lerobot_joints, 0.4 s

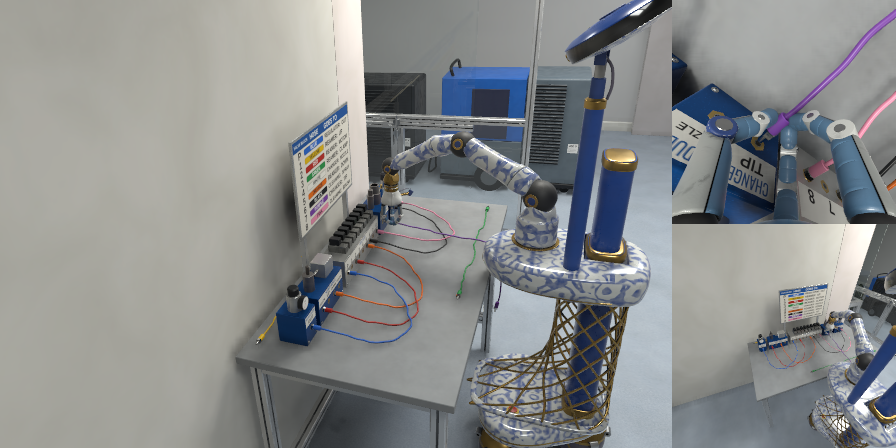R joints 27 63 20 60 -20 61 -112, 641 -184 875, 0 0 -100, -24 97 0, 9, tips 0 -16 146, 9 9 144, -3 8 142. Torso joints 571. Base. Camera 34 1809 1928, 36 -82 -45, -93 -37 -7
{"j1.pos": 27.3, "j2.pos": 62.8, "j3.pos": 20.0, "j4.pos": 59.6, "j5.pos": -20.4, "j6.pos": 60.7, "j7.pos": -111.5, "grip.pos": 6, "thumb_x.pos": 0.0, "thumb_y.pos": -15.6, "thumb_z.pos": 146.2, "index_x.pos": 8.6, "index_y.pos": 9.3, "index_z.pos": 144.4, "middle_x.pos": -3.1, "middle_y.pos": 8.1, "middle_z.pos": 141.8, "t1.pos": 571.2, "forward.pos": 0.0, "left.pos": 0.0, "turn_left.pos": 0.0}

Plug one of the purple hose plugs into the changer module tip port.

{"j1.pos": 28.5, "j2.pos": 61.0, "j3.pos": 20.7, "j4.pos": 63.7, "j5.pos": -20.3, "j6.pos": 54.6, "j7.pos": -111.5, "grip.pos": 7, "thumb_x.pos": 0.0, "thumb_y.pos": 9.0, "thumb_z.pos": 131.6, "index_x.pos": -14.4, "index_y.pos": -8.7, "index_z.pos": 124.9, "middle_x.pos": 13.6, "middle_y.pos": -7.8, "middle_z.pos": 126.7, "t1.pos": 571.2, "forward.pos": 0.0, "left.pos": -0.1, "turn_left.pos": 0.0}
